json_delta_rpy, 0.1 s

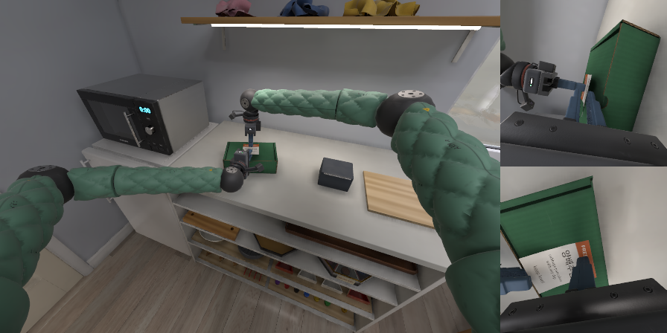R 910 -3 85, 0 0 -100, 100 -4 0, 0. L 813 4 96, 95 -30 -14, -14 0 -99, 12. Base. Head 0 38. Camera 151 1 552, 78 0 -62, 0 -100 0

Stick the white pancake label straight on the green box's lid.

{"right": {"position": {"x": -0.5, "y": -0.1, "z": 3.1}}, "left": {"position": {"x": -14.7, "y": 6.0, "z": 2.6}, "rotation": {"roll": -0.1, "pitch": 0.1, "yaw": 0.0}, "grip": 0.24}}
